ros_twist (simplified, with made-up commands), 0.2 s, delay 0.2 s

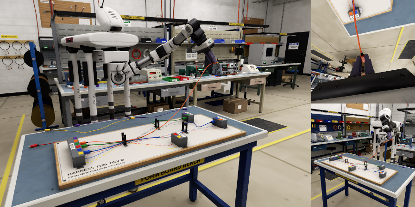R 854 234 377, 36 44 -83, -91 35 -21, 11. Base. Camera 1488 -806 437, -71 66 -25, 68 73 -1

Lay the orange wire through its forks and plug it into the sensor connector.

twist: {linear: {x: 0.173, y: 0.074, z: -0.120}, angular: {x: 0.00, y: 0.00, z: 0.00}}
gripper: {position: 0.000}
cmd_vel: {linear: {x: 0.000, y: 0.000}, angular: {z: 0.00}}
